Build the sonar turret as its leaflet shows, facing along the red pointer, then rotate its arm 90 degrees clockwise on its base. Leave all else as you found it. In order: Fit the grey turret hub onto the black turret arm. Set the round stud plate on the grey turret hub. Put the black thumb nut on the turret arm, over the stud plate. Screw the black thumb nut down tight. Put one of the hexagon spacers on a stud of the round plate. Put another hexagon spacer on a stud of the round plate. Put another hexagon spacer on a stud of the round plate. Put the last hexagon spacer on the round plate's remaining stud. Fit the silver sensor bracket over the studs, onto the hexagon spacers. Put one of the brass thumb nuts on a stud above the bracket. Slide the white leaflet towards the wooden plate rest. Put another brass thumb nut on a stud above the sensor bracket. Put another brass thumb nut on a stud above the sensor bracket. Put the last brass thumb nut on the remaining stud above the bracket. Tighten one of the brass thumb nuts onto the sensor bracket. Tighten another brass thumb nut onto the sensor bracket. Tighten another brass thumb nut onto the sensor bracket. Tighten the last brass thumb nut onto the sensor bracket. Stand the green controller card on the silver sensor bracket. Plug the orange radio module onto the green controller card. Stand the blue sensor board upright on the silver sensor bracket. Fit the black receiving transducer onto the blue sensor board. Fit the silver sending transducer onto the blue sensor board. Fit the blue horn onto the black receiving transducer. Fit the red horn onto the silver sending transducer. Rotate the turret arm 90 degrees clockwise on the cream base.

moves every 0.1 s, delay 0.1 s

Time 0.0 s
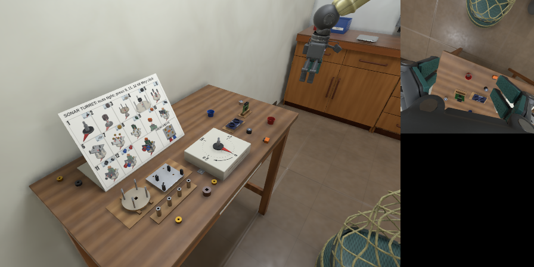C536 R616599487500600500446500416112e710469469

hold
R500498500
R500495500e500495500
R500490500e500489500
R500485499e499484500
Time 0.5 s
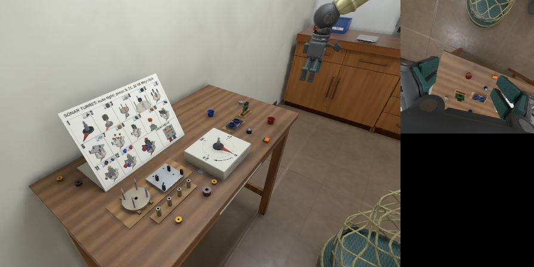C536 R616596488500600500446500416112e710467469

R500481499e500481500
R500476500e501479500
R500473500e503478499
R500475500e502478499
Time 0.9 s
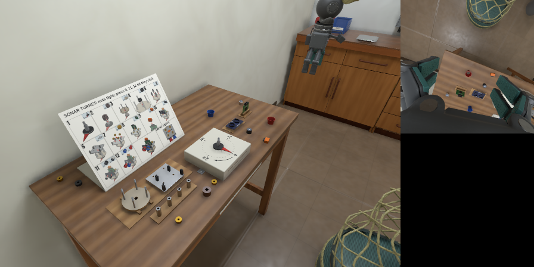C536 R616588487500600500446500416112e710460469

R500479499e500479500
R500480500e499479500
R500480500e500479500
R500479500e500479500
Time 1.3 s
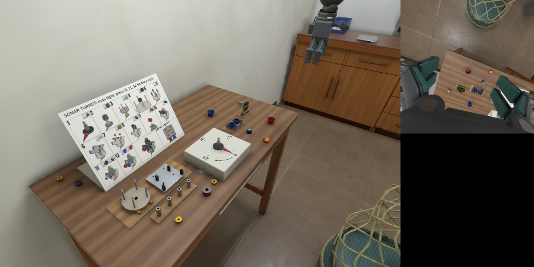C536 R616578488500600500446500416112e711451468

R500478499e501479500
R500479499e500479500
R500479500e500479500
R500480500e500479500
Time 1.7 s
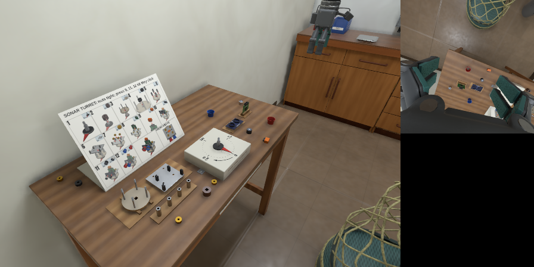C536 R616569487500600500446500416112e711442468

R500479500e500479500
R500479500e500479500
R500480500e500479500
R500481499e499480500
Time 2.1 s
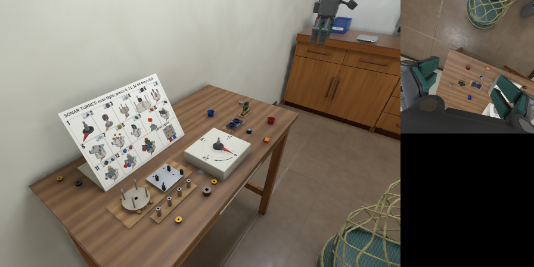C536 R616560488500600500446500416112e711433468

R500479499e500479500
R500478500e501479500
R500480500e500480500
R500481500e500480500
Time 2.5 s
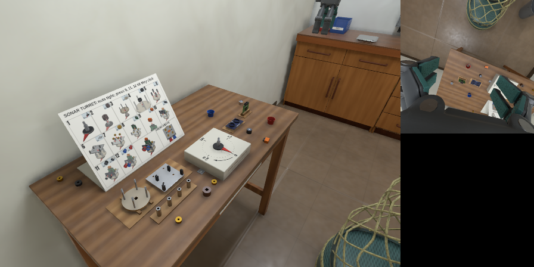C536 R616551487500600500446500416112e711424468

R500480500e500480500
R500480499e500480500
R500483499e498480501
R500487500e496483501
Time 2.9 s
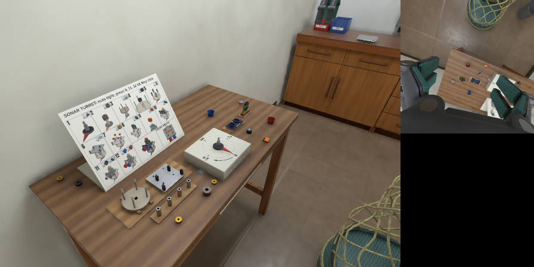C536 R616543487500600500446500416112e711415468

R500493500e498490501
hold
hold
hold
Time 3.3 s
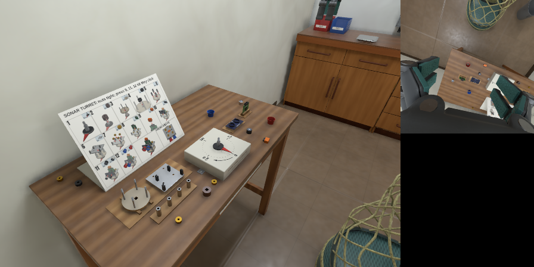C536 R616541487500600500446500416112e710410469

hold
hold
B500500501
B500500506
B500500515
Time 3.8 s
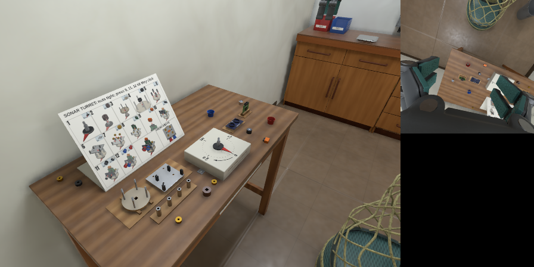C536 R615540487500600500446500416112e710411469

B500500524
B500500533
R498500498 B500500541
B500500548
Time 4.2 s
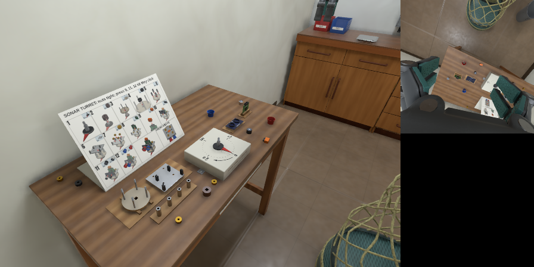C536 R607540477500600500453500412112e701411466

B500500555
R500499499 B500500562
B500500568
B500500573
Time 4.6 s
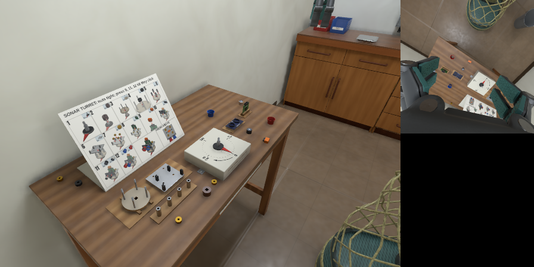C536 R593540453500600500469500405112e687411458

B500500576
R500500499 B500500579
B500500582
B500500583
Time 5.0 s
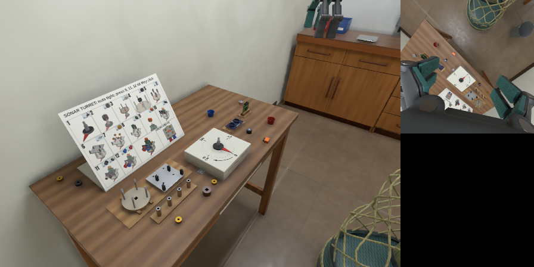C536 R582540423500600500489500401112e675411448

B500500582
B500500581
B500500580
B500500577
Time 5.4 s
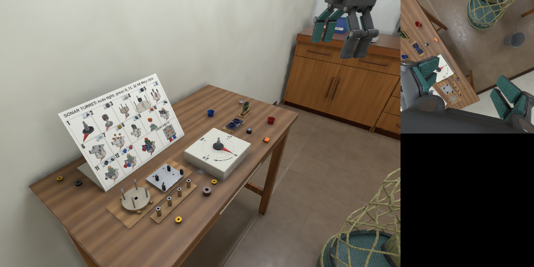C536 R577540384500600500514500401112e661411431

B500500573
B500500568
B500500563
B500500557
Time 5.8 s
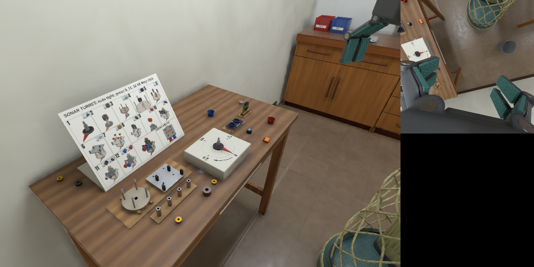C536 R580540349500600500535500406112e652411414

B500500550
B500500542
R500499501 B500500533
R500499502 B500500525
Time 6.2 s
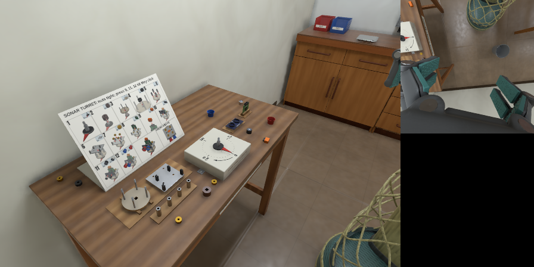C536 R588540325500600500549500413112e648411400

B500500516
R500500502 B500500508
B503500502
B508500500
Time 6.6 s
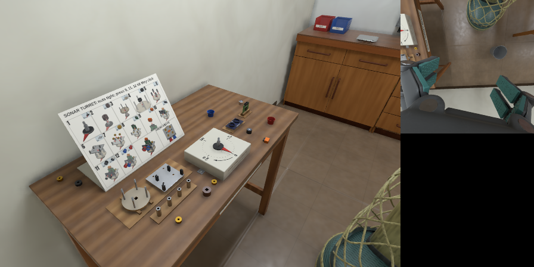C536 R591540318500600500554500416112e648410396

B514500499
B521500499
B527500499
B533500500
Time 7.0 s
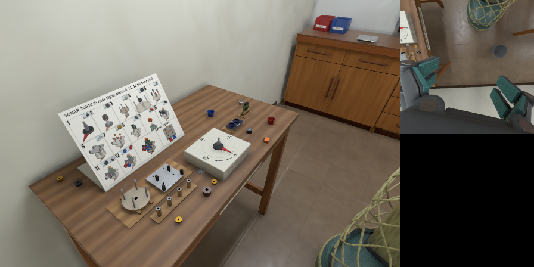C536 R586540315500600500554500416112e643410393

B540500500
B545500500
B550500500
B554500500
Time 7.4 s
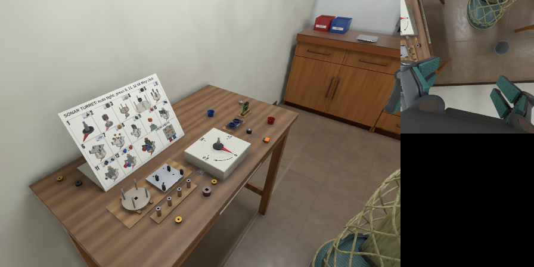C536 R572540306500600500554500416112e629410384

B558500499
B562500500
B565500500
B566500500
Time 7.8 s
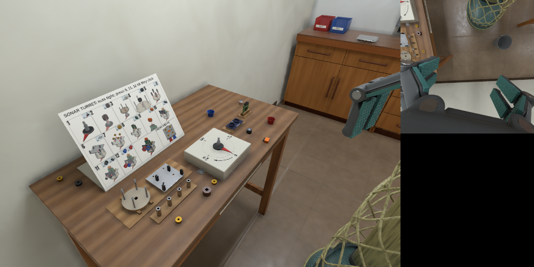C536 R551540293500600500554500416112e608410371

B567500500
B569500500
B569500500
B568500500
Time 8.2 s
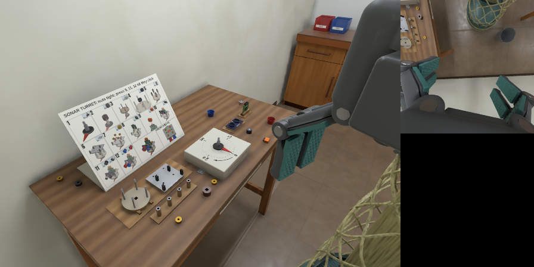C536 R523540276500600500554500416112e577410351

B566500500
B565500500
B562500500
B559500500
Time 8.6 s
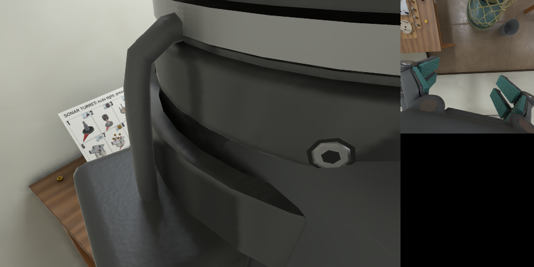C536 R502540262500600500554500416112e559411340

B555500500
B551500500
B546500500
B540500500
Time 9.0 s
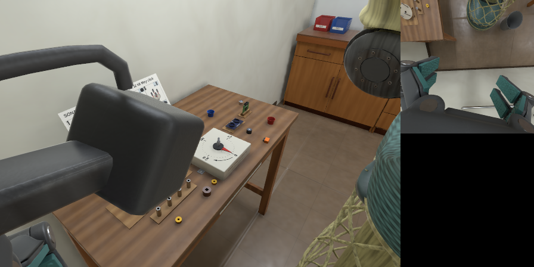C536 R481540249500600500554500416112e538411327

B534500500
B529500500
B523500500
B516500500
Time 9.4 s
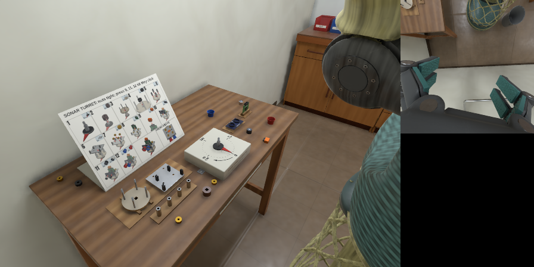C536 R468540241500600500554500416112e525411319

B509500500
B503500499
B500500494
B499500486
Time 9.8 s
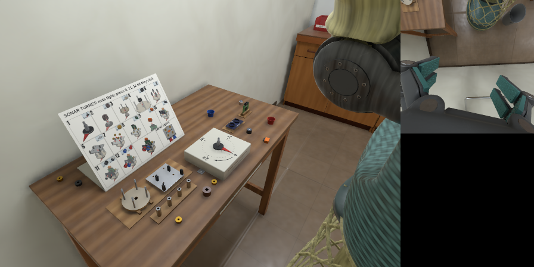C536 R464540238500600500553500415112e521411316

B499500477
B500500469
R499500501 B500500461
B500500454
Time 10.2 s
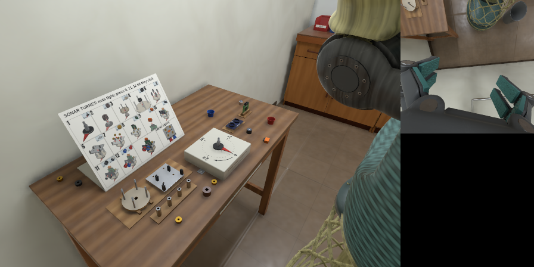C536 R461540248500600500548500412112e522410322

R501499501 B500500447
R501499501 B500500441
B500500435
R500500501 B500500430
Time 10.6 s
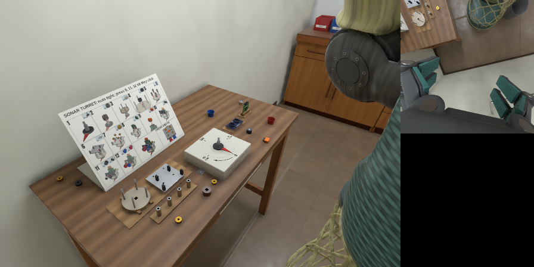C536 R453540276500600500532500405112e528410340

B500500426
B500500422
B500500419
B500500418
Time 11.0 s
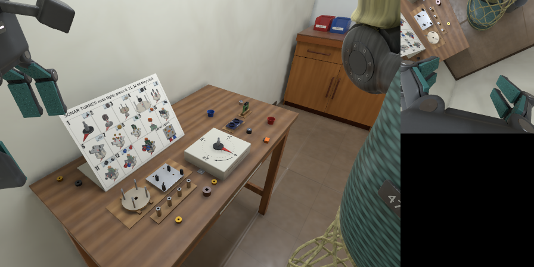C536 R451540312500600500509500400112e539410358

B500500417
B500500416
B500500417
B500500419
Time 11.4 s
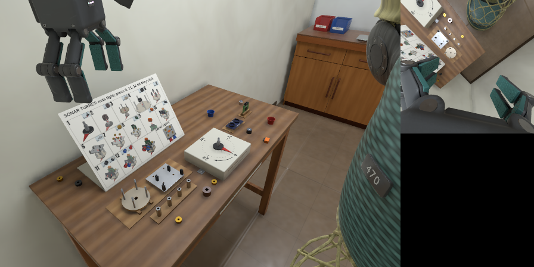C536 R457540347500600500487500401112e550410370

B500500422
B500500425
B500500429
B500500434
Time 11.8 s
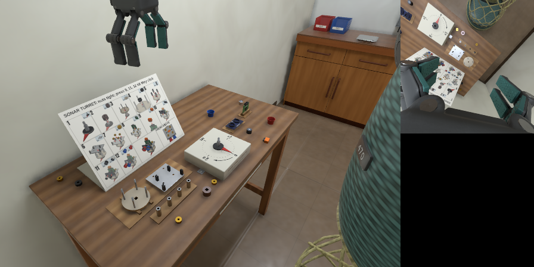C536 R471540381500600500464500407112e567410382

B500500439
B500500445
B500500452
B500500460
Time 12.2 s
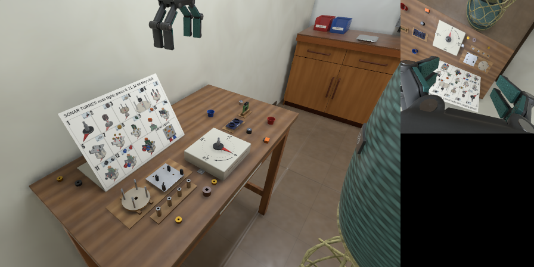C536 R488540406500600500448500415112e583410389

R499500498 B500500468
B500500475
B500500483
R499500499 B500500492
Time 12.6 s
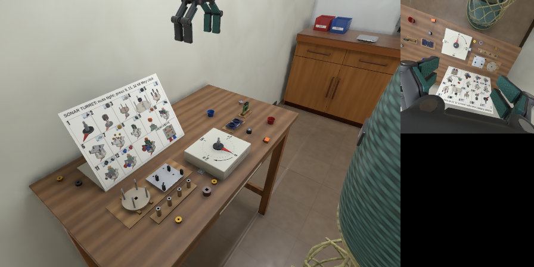C536 R500540418500600500439500421112e592410391

hold
hold
hold
hold
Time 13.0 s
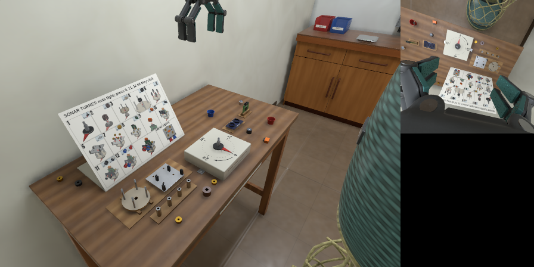C536 R500540419500600500438500422112e593411391

R500499500
hold
hold
hold
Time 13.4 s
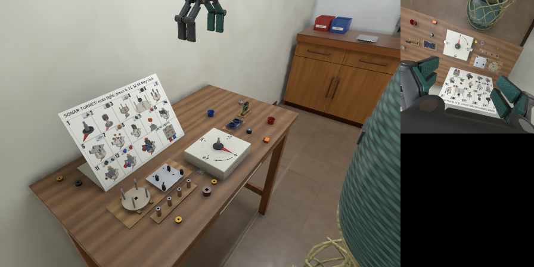C536 R500540419500600500438500422112e593410391

R500500499
R498502498499499501500
R495504495498498502500
R492507491497498502500e496503505
